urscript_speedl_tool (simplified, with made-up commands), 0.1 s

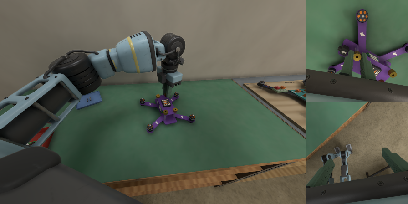R 394 180 22, 0 100 0, 95 0 -33, 110. L 65 311 387, 0 100 -1, 54 -1 -84, 16. Base. Head 19 44. Camera 386, 0 69 72, 100 0 0

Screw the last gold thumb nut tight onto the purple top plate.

right: speedl(in_tool([0.000, 0.000, 0.000, 0.00, 0.00, 0.00]), a=5)
right: rq_move(0)
left: speedl(in_tool([-0.003, -0.002, 0.001, 0.00, 0.00, 0.03]), a=5)
left: rq_move(182)
set_base([0.000, 0.000, 0.00])
set_head([0.00, 0.00])
